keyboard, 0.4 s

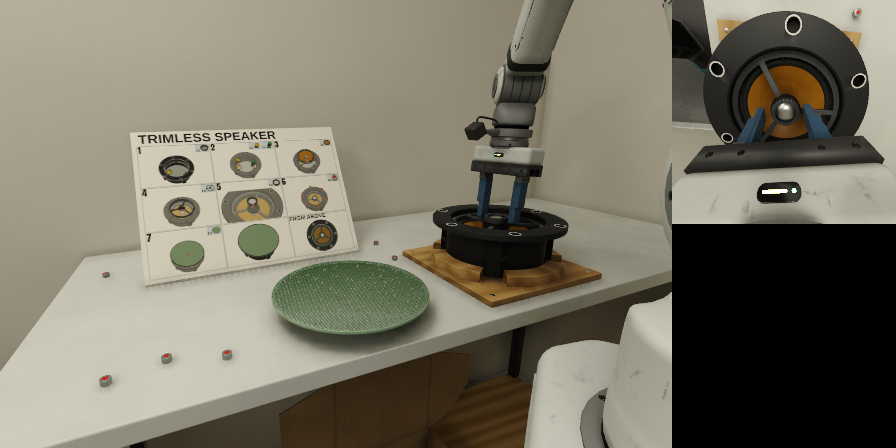R 297 170 653, -7 100 -5, -53 0 85, 54. Camera 276, -1 27 96, 100 2 0

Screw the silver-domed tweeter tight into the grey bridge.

> w1 i3 q20 l3
